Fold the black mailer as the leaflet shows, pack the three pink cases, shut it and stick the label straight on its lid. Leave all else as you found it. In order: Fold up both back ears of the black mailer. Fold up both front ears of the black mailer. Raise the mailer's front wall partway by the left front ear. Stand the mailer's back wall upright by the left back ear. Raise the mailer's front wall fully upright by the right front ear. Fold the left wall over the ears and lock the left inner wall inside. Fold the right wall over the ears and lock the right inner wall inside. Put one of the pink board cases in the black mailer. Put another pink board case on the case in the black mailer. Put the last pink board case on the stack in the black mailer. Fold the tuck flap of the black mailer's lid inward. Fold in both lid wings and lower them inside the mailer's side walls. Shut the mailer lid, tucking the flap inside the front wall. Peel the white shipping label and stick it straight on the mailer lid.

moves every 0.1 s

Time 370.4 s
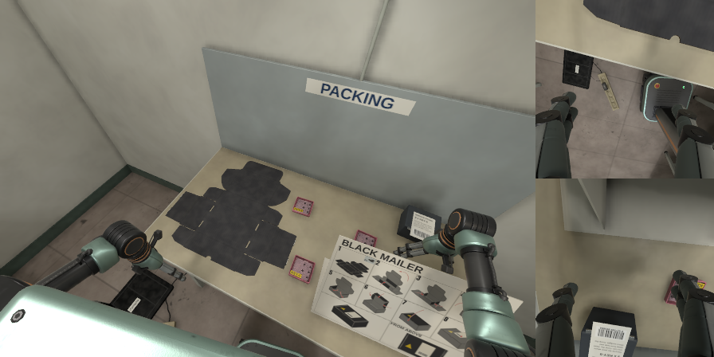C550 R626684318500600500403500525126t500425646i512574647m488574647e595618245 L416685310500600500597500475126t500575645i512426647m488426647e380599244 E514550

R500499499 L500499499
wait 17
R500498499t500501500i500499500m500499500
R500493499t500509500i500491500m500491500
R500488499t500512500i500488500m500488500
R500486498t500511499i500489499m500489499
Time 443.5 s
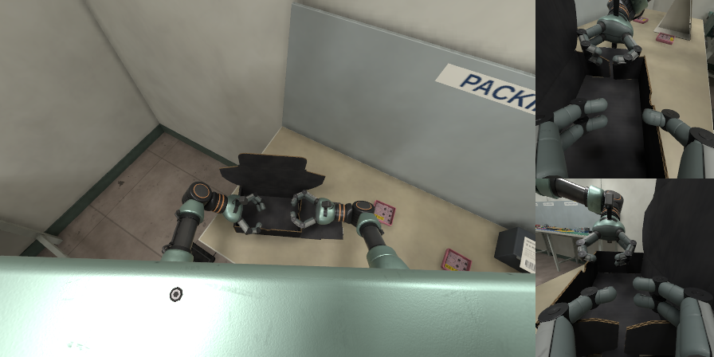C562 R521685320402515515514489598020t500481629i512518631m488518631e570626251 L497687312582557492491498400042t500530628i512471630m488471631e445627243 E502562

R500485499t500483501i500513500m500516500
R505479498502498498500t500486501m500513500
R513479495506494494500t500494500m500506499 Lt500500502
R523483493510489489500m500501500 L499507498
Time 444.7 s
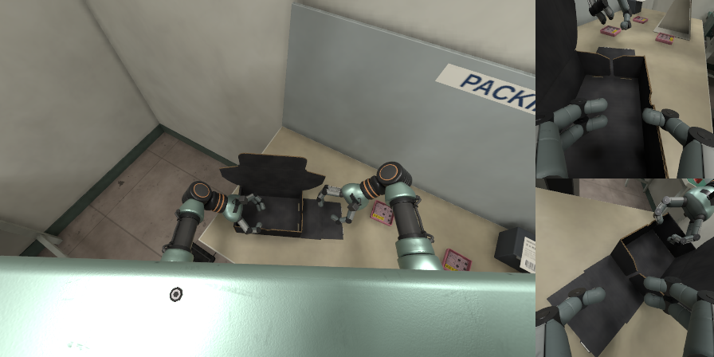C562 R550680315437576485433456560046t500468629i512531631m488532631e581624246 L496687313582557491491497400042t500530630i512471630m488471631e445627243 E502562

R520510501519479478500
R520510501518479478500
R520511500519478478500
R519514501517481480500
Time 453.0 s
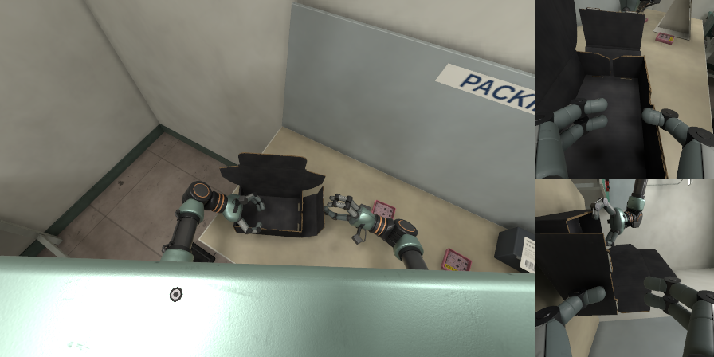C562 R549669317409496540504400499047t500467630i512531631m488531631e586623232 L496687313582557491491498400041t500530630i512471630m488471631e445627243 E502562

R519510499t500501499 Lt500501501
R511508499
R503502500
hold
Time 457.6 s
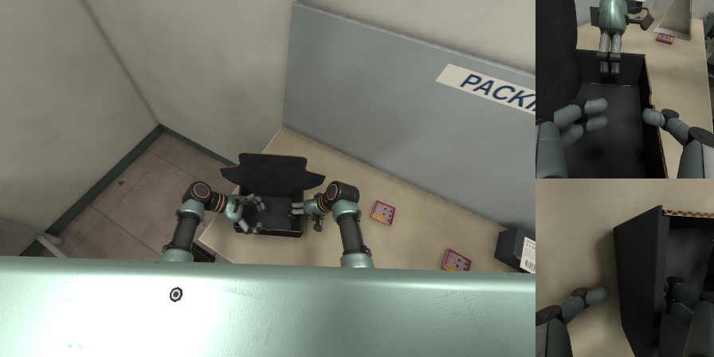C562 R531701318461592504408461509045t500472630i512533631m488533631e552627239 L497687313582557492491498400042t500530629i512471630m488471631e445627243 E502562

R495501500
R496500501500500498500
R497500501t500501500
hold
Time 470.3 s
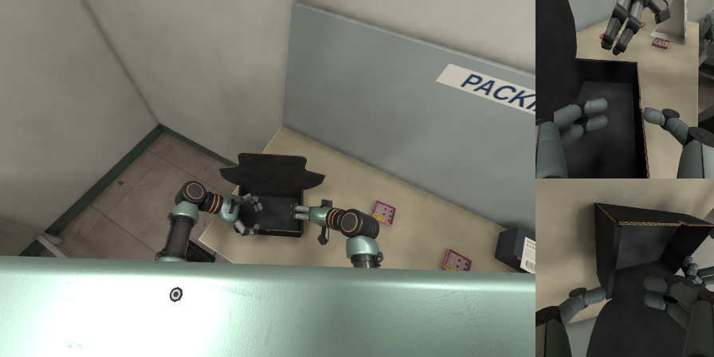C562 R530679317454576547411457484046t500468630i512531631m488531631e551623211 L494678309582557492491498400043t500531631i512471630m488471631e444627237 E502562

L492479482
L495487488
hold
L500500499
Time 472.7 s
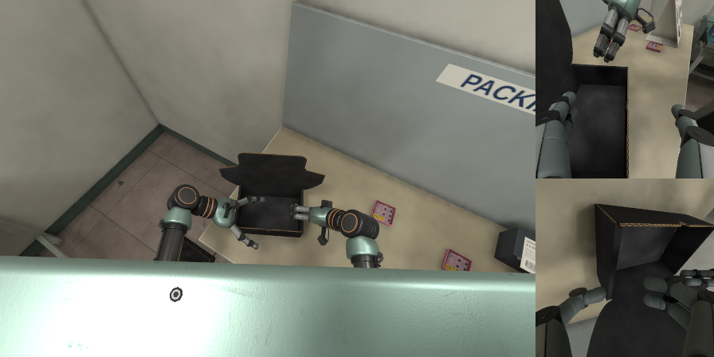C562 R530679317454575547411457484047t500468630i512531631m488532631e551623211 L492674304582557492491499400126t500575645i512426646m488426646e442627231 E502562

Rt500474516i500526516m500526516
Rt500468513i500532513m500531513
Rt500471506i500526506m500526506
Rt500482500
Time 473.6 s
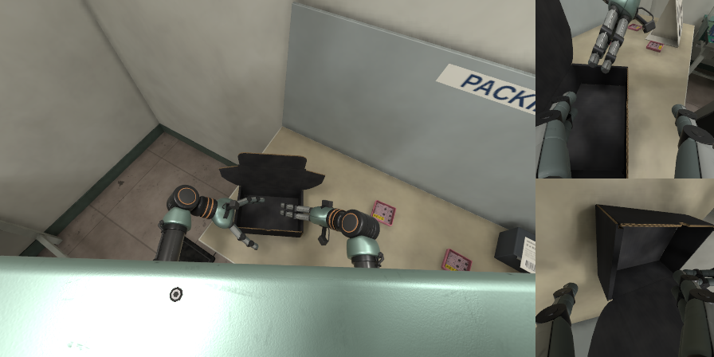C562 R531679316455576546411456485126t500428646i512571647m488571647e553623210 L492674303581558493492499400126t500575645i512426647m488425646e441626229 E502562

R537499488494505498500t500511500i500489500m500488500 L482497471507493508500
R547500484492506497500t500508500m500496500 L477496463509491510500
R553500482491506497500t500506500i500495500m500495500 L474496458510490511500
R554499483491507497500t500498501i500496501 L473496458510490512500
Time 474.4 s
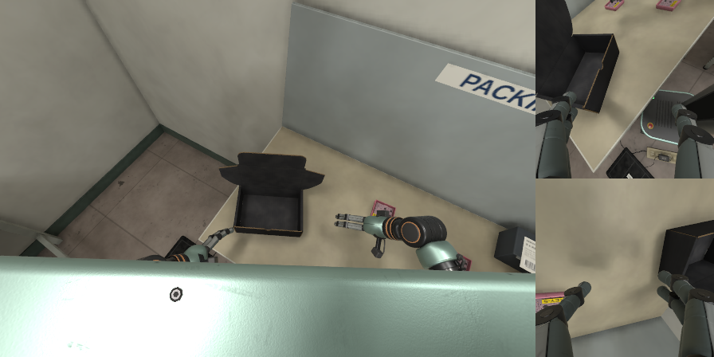C562 R573680303469589533408464512094t500443646i512555647m488555647e603608208 L472672277560575527513524404126t500575645i512426647m488426646e429604186 E502562

R554501485491507496500t500499499i500502499m500502499
R552501485491507496500m500502500 L500500501
R552500485491506496500
R552500485491506496500i500502500m500502500
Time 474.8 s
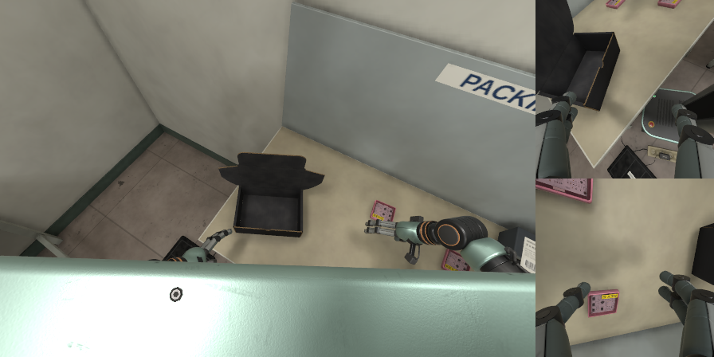C562 R597680296476594523408471526096t500443645i512556646m488556647e624589213 L472672276559576528514525404126t500575645i512426647m488426646e428603185 E502562

R553500484491507496500
R554500483491507496500
R553500484491507497500
R551500485491506497500
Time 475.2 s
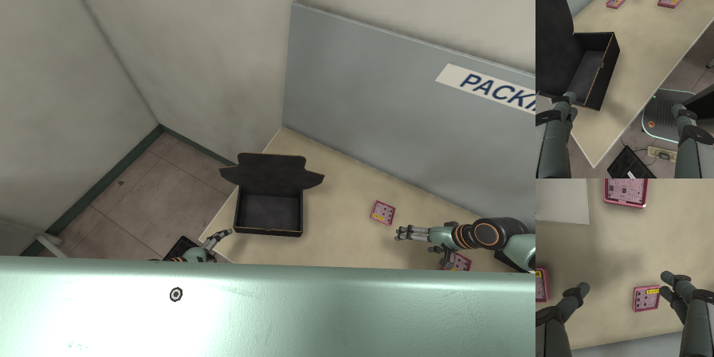C562 R620681288483598512410480539097t500442645i512557647m488556647e635571222 L472672276559576528514525404126t500575645i512426647m488426646e428603185 E502562

R552500484490506496500
R551500484490507496500
R551500484491507496500
R552500484491506496500
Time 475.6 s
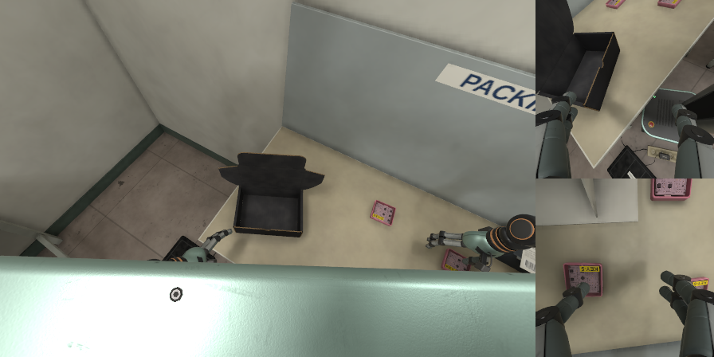C562 R644681281489599499414491550097t500442645i512557647m488557647e636569225 L472672276559576528514525404126t500575645i512426647m488426646e428603185 E502562

R548500485492506497500
R540500488493505497500
R527500492495503497500
R510499496
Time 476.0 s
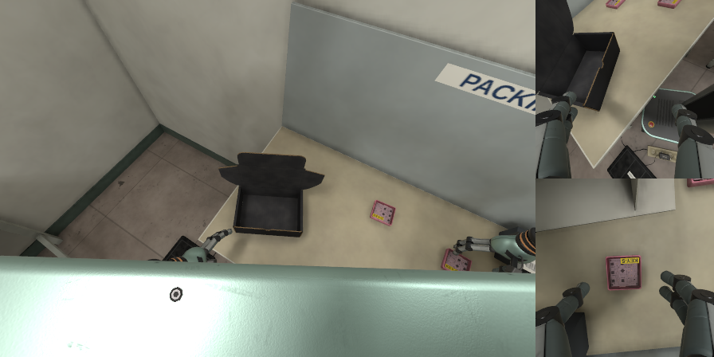C562 R662682276491599490417499556097t500442645i512557647m488557647e633577226 L472672277559576528514525404126t500575645i512426647m488426646e428603185 E502562

R501499499499500499500
hold
hold
hold
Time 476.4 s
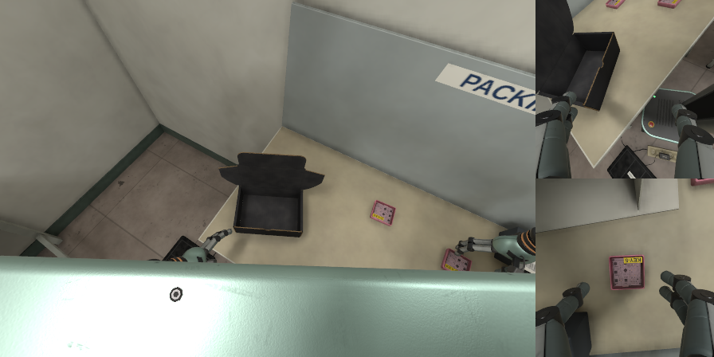C562 R662682275492599489417500557097t500442645i512557647m488557647e633578226 L472672276559576528514525404126t500575645i512426647m488426646e428603185 E502562

hold
hold
R498498500 L498500500
hold
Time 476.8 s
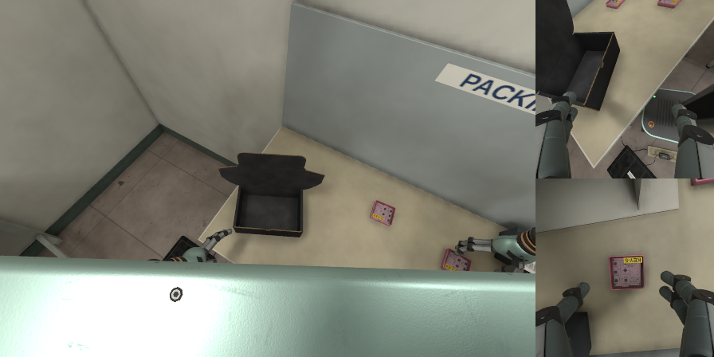C562 R662682276492599489417500556097t500442645i512557647m488557647e633578226 L471672276559576528514525404126t500575645i512426647m488426646e428603185 E502562

hold
hold
R498516500
R496532501
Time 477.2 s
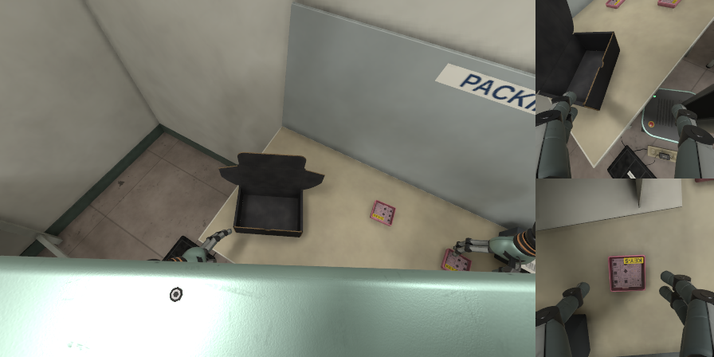C562 R662686276492599489417500556097t500442645i512557647m488557647e632581226 L472672277559576528514525404126t500575645i512426647m488426646e428603185 E502562

R495535501500501500500
R497528500
R498524500
R498521500
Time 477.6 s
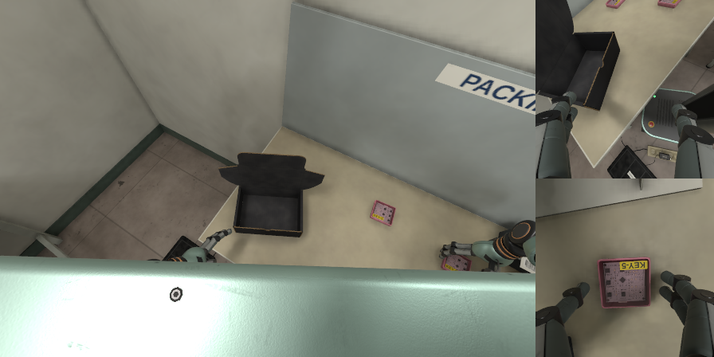C562 R661699276492599489418500557097t500442645i512557647m488557647e623596231 L471672276559576528514525404126t500575645i512426647m488426646e428603185 E502562

R499513500
R499504500
hold
hold
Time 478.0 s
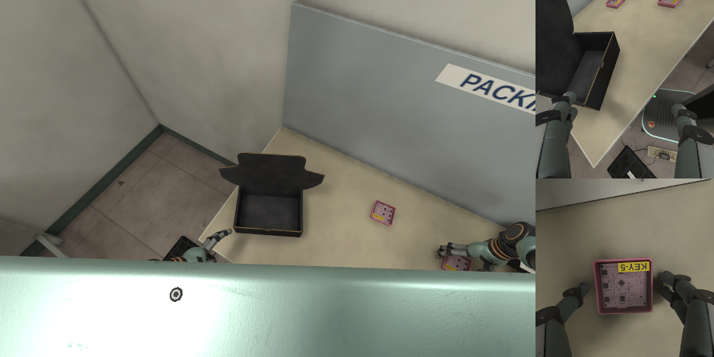C562 R661701276492599489418500557097t500442645i512557647m488556647e621599234 L472672276559576528514525404126t500575645i512426647m488426646e428603185 E502562

Rt500506500i500496500m500496500
Rt500514500i500488500m500488500
Rt500512500i500488500
Ri500488500m500488500
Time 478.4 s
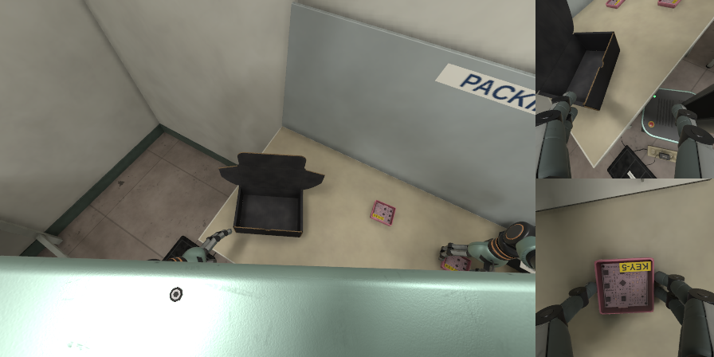C562 R661701276492599489418500557076t500454645i512547647m488547647e621599233 L472672276559576528514525404126t500575645i512426647m488426646e428603185 E502562

Rt500491500i500488500m500488500
Rt500495500i500498500m500499500
Rt500505501i500498500m500498500
Rt500514500i500494499m500494499
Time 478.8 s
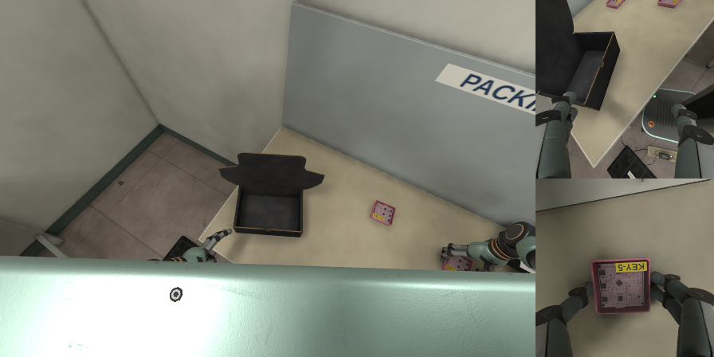C562 R661701276492599489418500557075t500450646i512542647m488543647e621599233 L472672277559576528514525404126t500575645i512426647m488426646e428603185 E502562

Rt500518499i500487499m500487499
Ri500485499m500486499
Rm500486499
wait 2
R500490500t500516499
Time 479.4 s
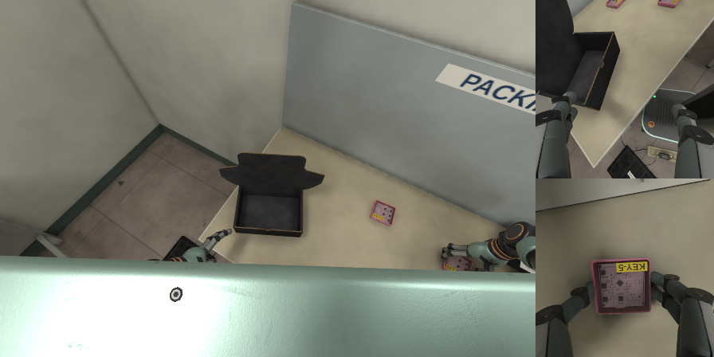C562 R661701276492599489418500557073t500451646i512541647m488541647e621599233 L472672276559576528514525404126t500575645i512426647m488426646e428603185 E502562

R500480500
R500469499
R499461499
R499457500
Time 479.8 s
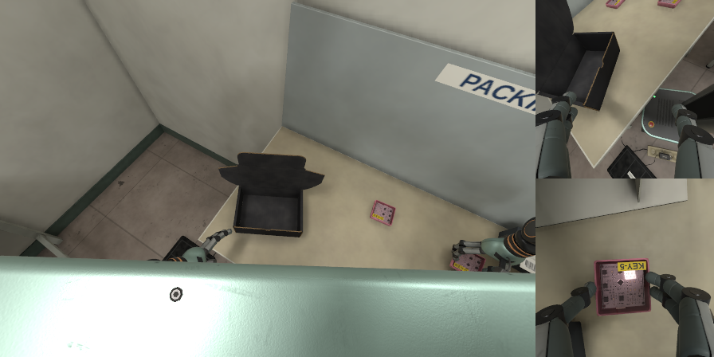C562 R661687276493599489418500557070t500452646i512536647m488542647e628588227 L471672277559576528514525404126t500575645i512426647m488426646e428603185 E502562

R498460500i500494499m500484498
R498475500
hold
hold
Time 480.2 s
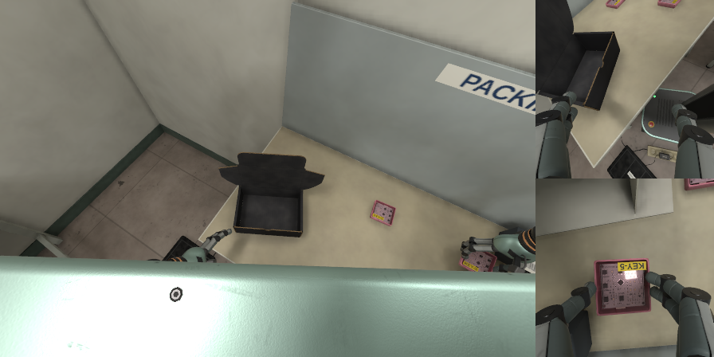C562 R661679276492599489418500557070t500453646i512536646m488542647e635573226 L471672276559576528514525404126t500575645i512426647m488426646e428603185 E502562

hold
R500513500
R500527500
R498533500 L499500500
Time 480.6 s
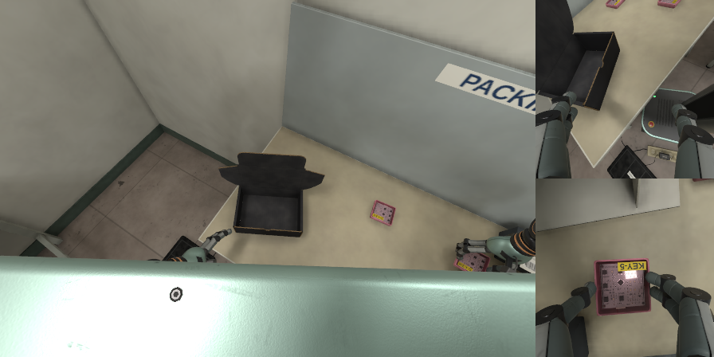C562 R661687276492599489418500557070t500453646i512536646m488542647e631582226 L471672277559576528514525404126t500575645i512426647m488426646e428603186 E502562

R498531500
R498524500
R499518500
R500514500
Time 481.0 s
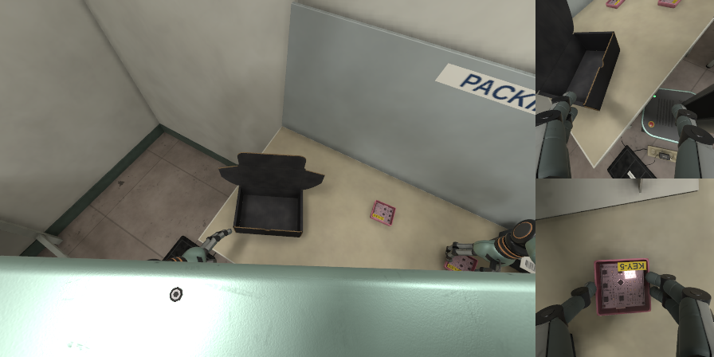C562 R661697276492599489418500557070t500453646i512536646m488542647e624595230 L471672277559576528514525404126t500575645i512426647m488426646e428603185 E502562

R499511500
R499506500
Rt500516499i500490499
hold
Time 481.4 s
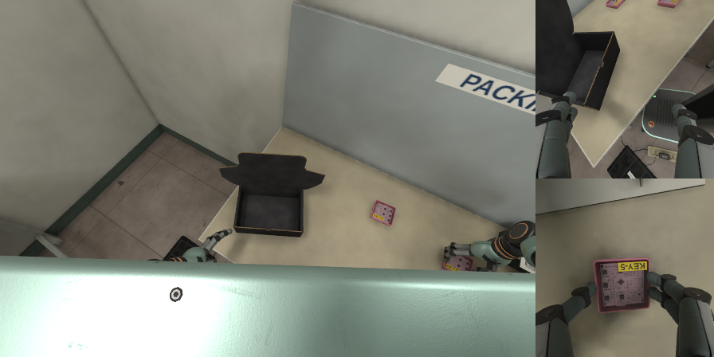C562 R661699276492599489418499557068t500453646i512537646m488539646e623597233 L472672277559576528514525404126t500575645i512426647m488426646e428603186 E502562

hold
R500500500500500500500
hold
hold
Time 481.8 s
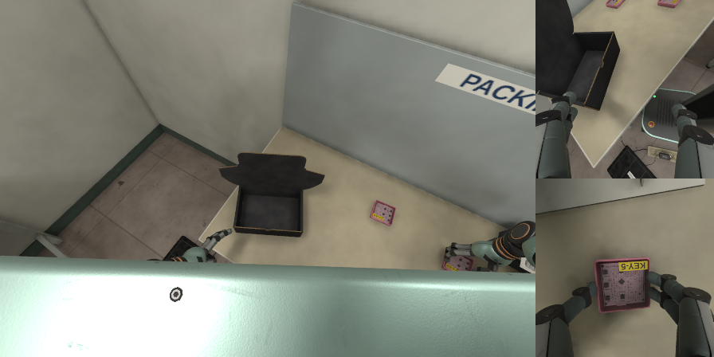C562 R661699276491599490418499557066t500454646i512538647m488538646e623597232 L472672277559576528514525404126t500575645i512426647m488426646e428603186 E502562

hold
Rt500514498m500490499
Rt500506500i500495500m500496500
Rt500499500i500501500m500501500
Rt500498500i500502500m500502500
Rt500497500i500503500m500503500
Rt500496500i500505500m500505500
Rt500491500i500513500m500515501
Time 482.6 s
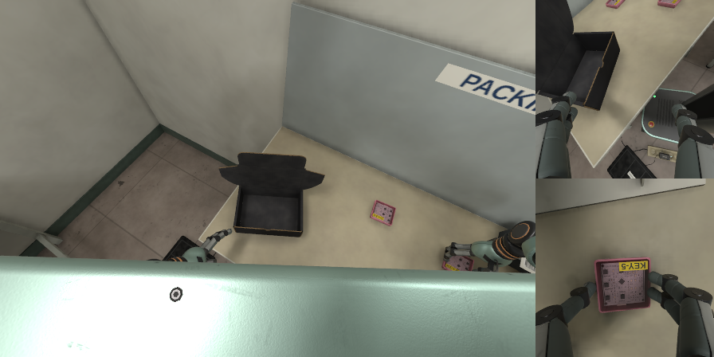C562 R661699276492599490418499557072t500451646i512540647m488539645e623597232 L472672277559576528514525404126t500575645i512426647m488426646e428603186 E502562

Rt500489500i500516500m500522501
Rt500494500m500523500
Ri500507499m500511500
Rm500499500
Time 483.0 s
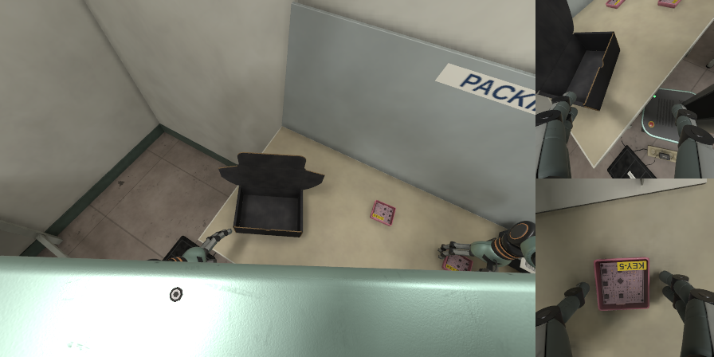C562 R661699276492599489418499557099t500442646i512555647m488562646e622597232 L471672277559576528514525404126t500575645i512426647m488426646e428603185 E502562

R499498500
Rm500495500
hold
hold
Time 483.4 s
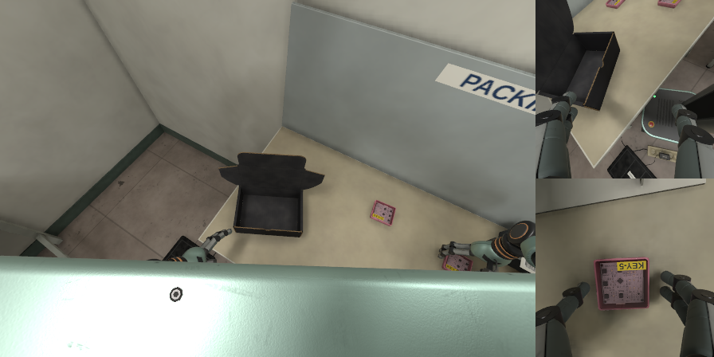C562 R661699276492599489418499557097t500442646i512557646m488557646e623597232 L472672277559576528514525404126t500575645i512426647m488426646e428603185 E502562

R499487499
R499475499499500499500
R498470498
R498468499
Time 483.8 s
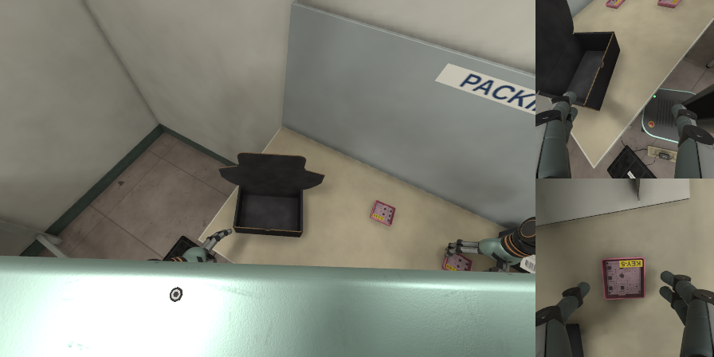C562 R661689276493599488418501557097t500442646i512557646m488557646e627590228 L472672277559576528514525404126t500575645i512426647m488426646e428603185 E502562

R499468499
R499471499
R498482500
hold
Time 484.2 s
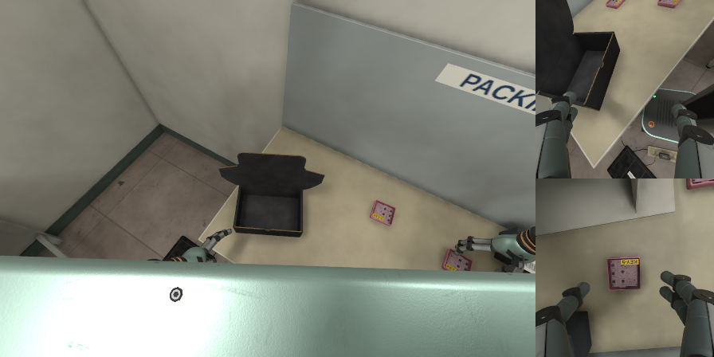C562 R661680276493599488418501557097t500442646i512557646m488557646e635574226 L471672277559576528514525404126t500575645i512426647m488426646e428603185 E502562

hold
hold
R502513499
R503527500
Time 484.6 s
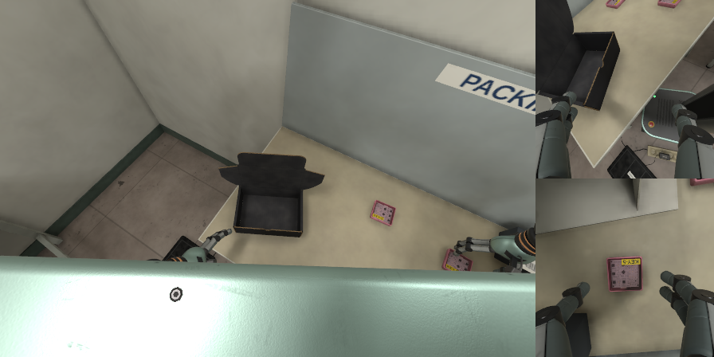C562 R661684275492599488418500557097t500442646i512557646m488557646e633578226 L472672277559576528514525404126t500575645i512426647m488426646e428603185 E502562

R501531501
R500528500500500500500
R500523500
R499519500
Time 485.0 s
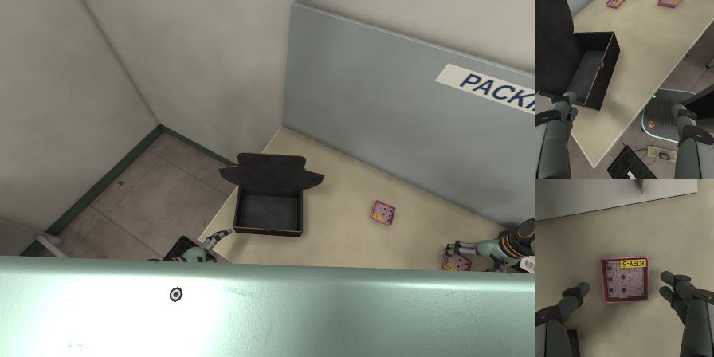C562 R662696276491599488418500557097t500442646i512557646m488557646e625593230 L471672277559576528514525404126t500575645i512426647m488426646e428603185 E502562

R499518500
R499516500
R499509500
R499502500
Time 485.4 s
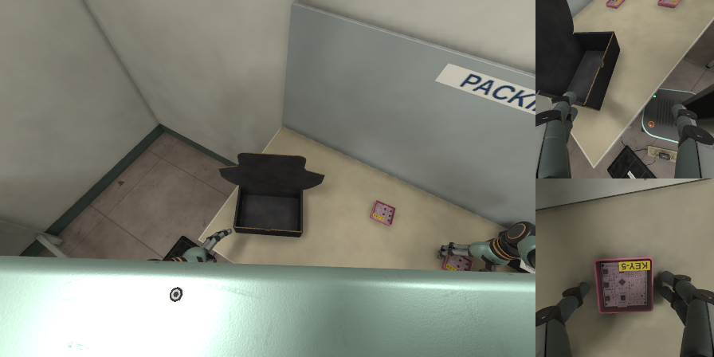C562 R662701276492599488418500557097t500442646i512557646m488557646e621599235 L472672277559576528514525404126t500575645i512426647m488426646e428603185 E502562

hold
R499499499500500500500
hold
hold
Rt500503500i500495500m500495500
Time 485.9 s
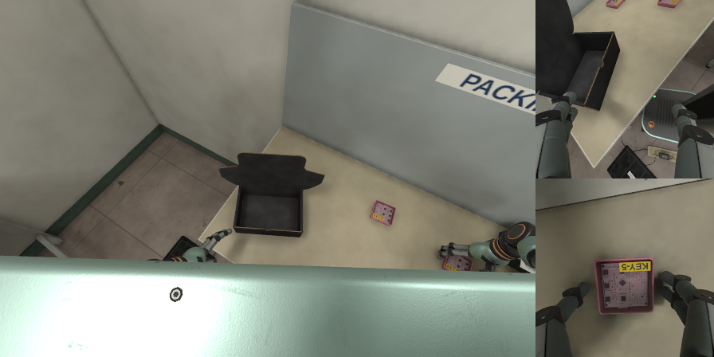C562 R662702276492599488418500557097t500442646i512556646m488556646e621599235 L472672277559576528514525404126t500575645i512426647m488426646e428603185 E502562

Rt500511500i500488500m500487500
Ri500487500m500487500
Rt500509500i500488500m500487500
Rt500505500i500489500m500488500
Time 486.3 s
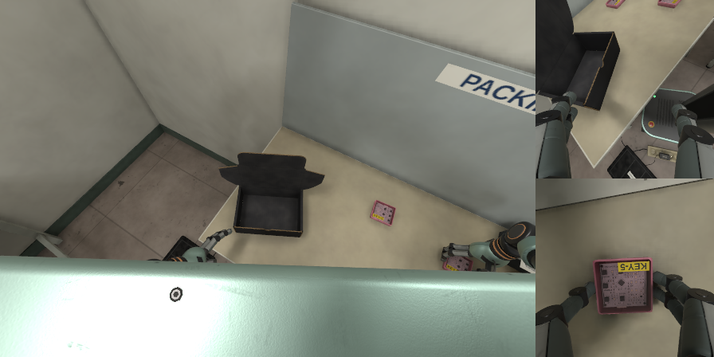C562 R662701276492599488418500557075t500452646i512544646m488544646e621599235 L472672277559576528514525404126t500575645i512426647m488426646e428603185 E502562

R500499500t500494500i500499500m500499500
Rt500501500i500497500m500497500
Rt500508500i500494500m500494500
Rt500513500i500489499m500489499
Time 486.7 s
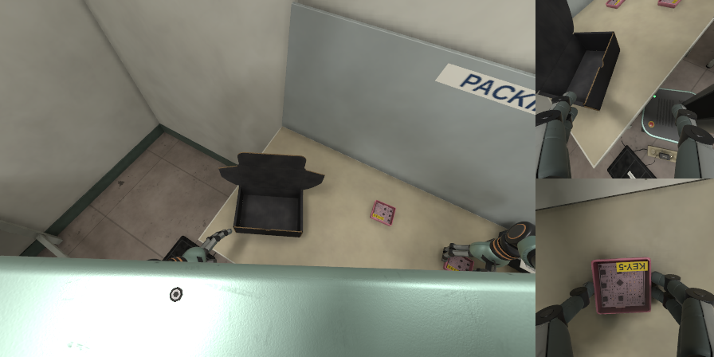C562 R662701276492599488418500557074t500451646i512542647m488542646e621599235 L472672277559576528514525404126t500575645i512426647m488426646e428603185 E502562

hold
Rt500515499i500485498m500485499
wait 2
R499490500t500516499
R500480499
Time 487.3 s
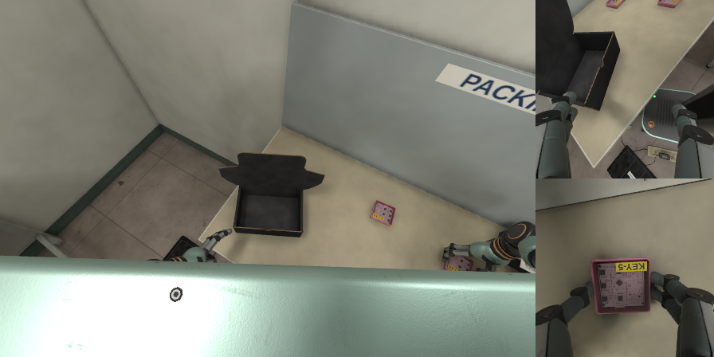C562 R662700276492599488418500557073t500451646i512541646m488541646e622598234 L472672277559576528514525404126t500575645i512426647m488426646e428603185 E502562

R500469499
R499461500
R499458500
R498460500
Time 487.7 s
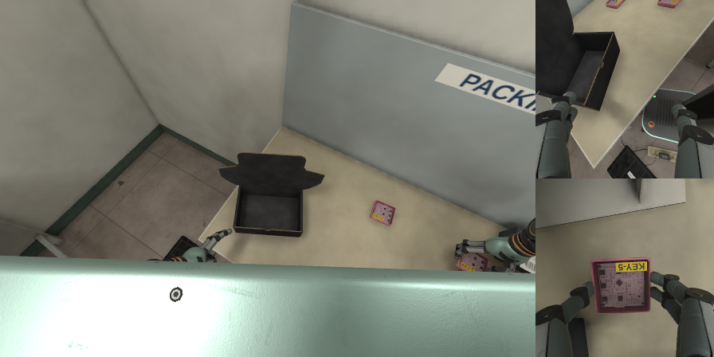C562 R662685276492599488418500557073t500451646i512541646m488541647e631583227 L471672277559576528514525404126t500575645i512426647m488426646e428603186 E502562

R498476500
hold
R499498500
hold
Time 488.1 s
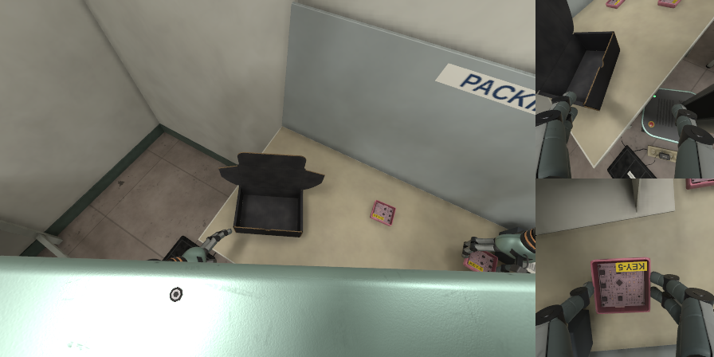C562 R662679276492599488418500557073t500451646i512541646m488541647e635574227 L472672277559576528514525404126t500575645i512426647m488426646e428603185 E502562

hold
B500500501
B496499509
B489497523
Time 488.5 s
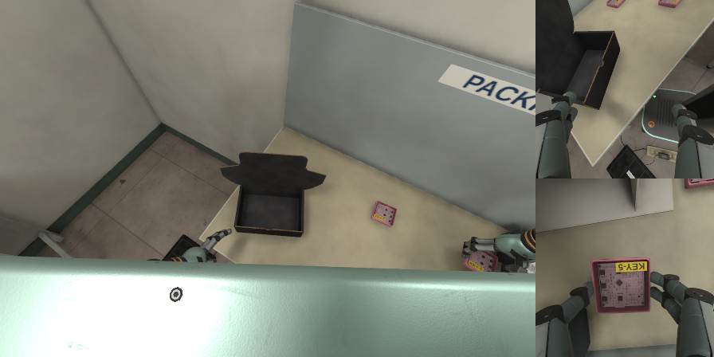C562 R662679275492599488418500557073t500451646i512541646m488541647e635574225 L472672276559576528514524404126t500575645i512426647m488426646e427603186 E502562

B482494539
B476492551
B472490561
B469489568
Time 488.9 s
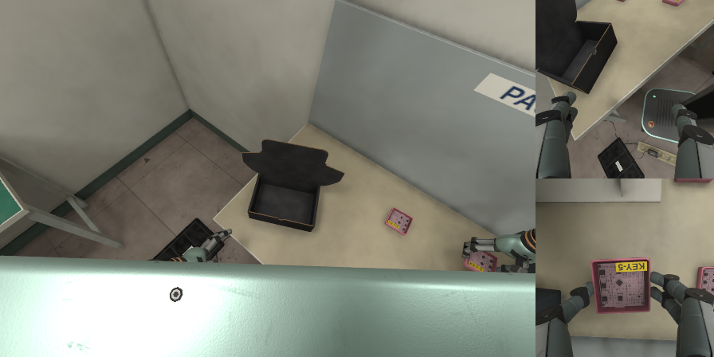C562 R662679275492599488418500557073t500451646i512541646m488541647e635574225 L472672276559576528513525404126t500575645i512426647m488426646e427603189 E502562

B469489569
B471490566
B475491558
B479493547
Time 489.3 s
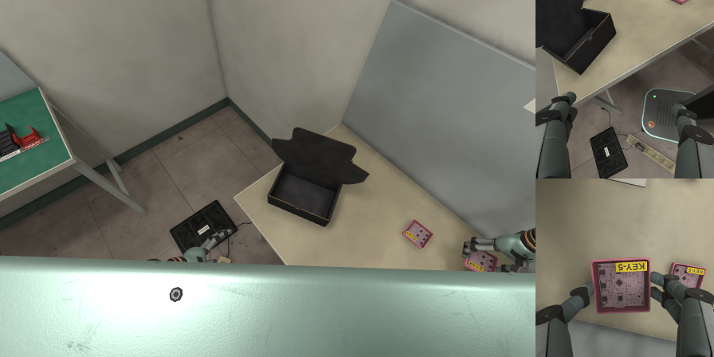C562 R662679276492599488418500557073t500451646i512541646m488541647e635574226 L472672277559576528514525404126t500575645i512426647m488426646e427603189 E502562

B485496533
B492498517
hold
hold
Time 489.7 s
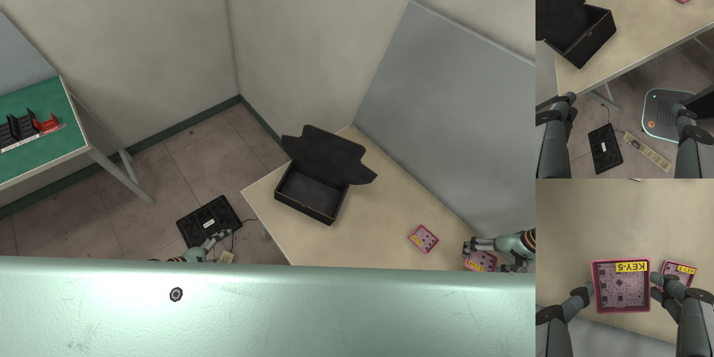C562 R662679276492599488418500557073t500451646i512541646m488541647e635574227 L471672277559576528514525404126t500575645i512426647m488426646e428603186 E502562

hold
hold
hold
hold
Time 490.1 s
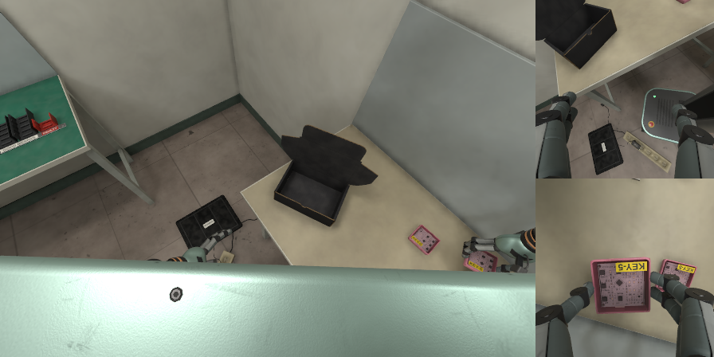C562 R662679276492599488418500557073t500451646i512541646m488541647e635574227 L471672277559576528514525404126t500575645i512426647m488426646e428603185 E502562

hold
hold
hold
R485499507500505500500
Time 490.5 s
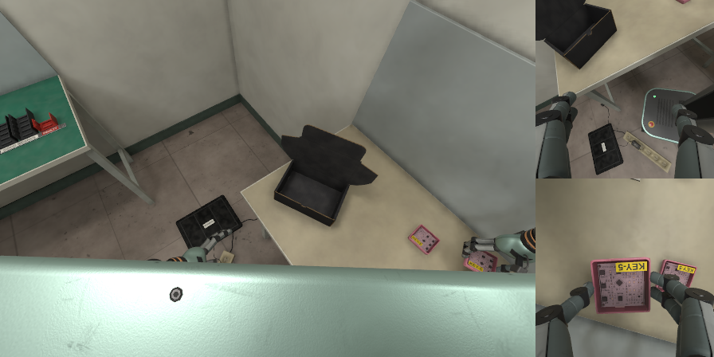C562 R661679276492599488418500558073t500451646i512541646m488541647e635574227 L471672277559576528514525404126t500575645i512426647m488426646e428603185 E502562

R470498513500511500500
R458498518500516500500
R451497521500518500500
R447498521500519500500
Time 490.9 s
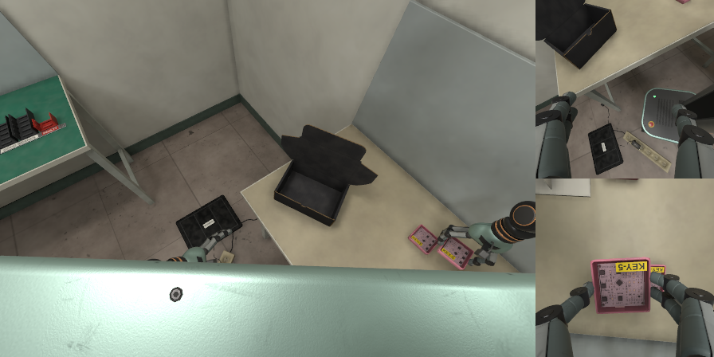C562 R642679284489599491434500576073t500451646i512541646m488541647e634575226 L471672277559576528514525404126t500575645i512426647m488426646e428603185 E502562

R447498521500520500500
R447498519500520500500
R446498518500521500500
R445498516500521500500
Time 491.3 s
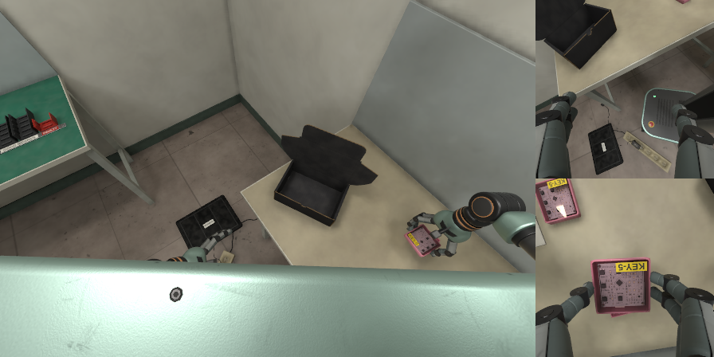C562 R619678293487599494460500592073t500451646i512541646m488541647e629587224 L472672277559576528514525404126t500575645i512426647m488426646e428603185 E502562

R444498515500521501500
R445498514500521501500
R445498515500521500500
R446498516500520500500
